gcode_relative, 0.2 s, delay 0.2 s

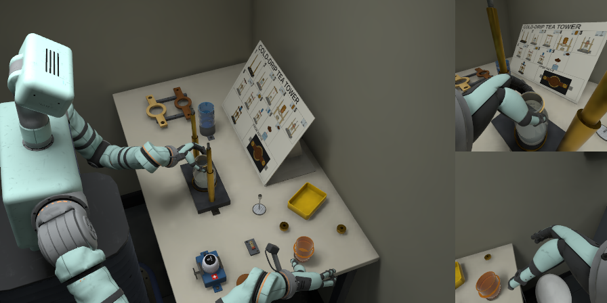R 590 -404 938, 49 59 -64, 77 -64 0, 81, tips 13 -10 103, 18 89 104, 3 90 105. L 465 65 882, 62 -35 -70, -50 -87 -2, 40, tips 12 -11 104, 17 -62 105, 3 -66 105. Base. Camera 206 -866 2012, 22 63 -75, 94 -35 -1

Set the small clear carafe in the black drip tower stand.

T2 G91 G1 X0.7 Y0.1 Z-2.6 A0.7 B0.9 C0.0 S25.4
